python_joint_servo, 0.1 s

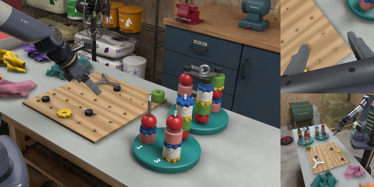R joints -24 5 119 -35 26 52, 434 107 192, 60 0 -80, 0 -100 0, 75. Torso joints 521. Base. Camera 49 -909 719, 43 78 -45, 88 -47 4
arm.servo_j([-0.420, 0.082, 2.078, -0.607, 0.451, 0.899])
arm.gripper.move(0.075)
torso.move(0.521)
base.move(0.000, 0.000, 0.000)

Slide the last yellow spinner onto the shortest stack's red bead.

arm.servo_j([-0.597, 0.139, 2.098, -0.844, 0.530, 1.333])
